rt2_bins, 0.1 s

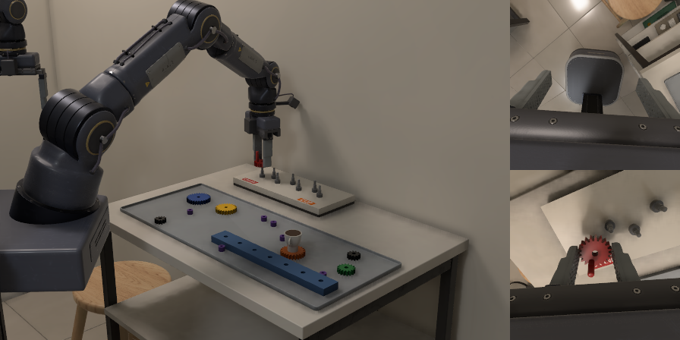R 504 -562 72, 0 0 -100, -91 -42 0, 42. L 445 27 242, 0 0 -100, 0 -100 0, 110. Base. Camera -1173 -498 615, 95 -2 -32, -3 -100 -1

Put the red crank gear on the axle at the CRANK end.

0 128 128 124 128 128 128 181 128 128 128 128 128 128 0 128 128 128
